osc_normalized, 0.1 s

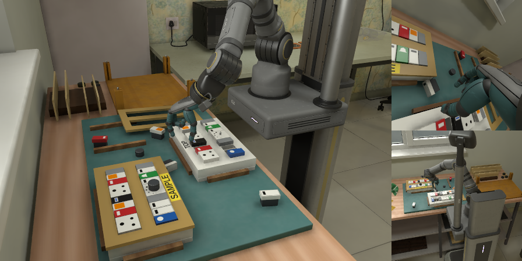R 458 229 917, 0 0 -100, 68 -73 0, 27, tips 13 12 105, 13 66 106, 6 36 62. Base. Camera 681 949 1321, -30 -83 -46, -94 34 0

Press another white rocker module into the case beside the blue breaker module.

[0.045, -0.006, -0.022, 0.001, 0.003, -0.105, 0.33, 0.000, 0.000, 0.000, 0.000, 0.000, 0.000, 0.000, 0.000, 0.000, 0.000, 0.000, 0.000]
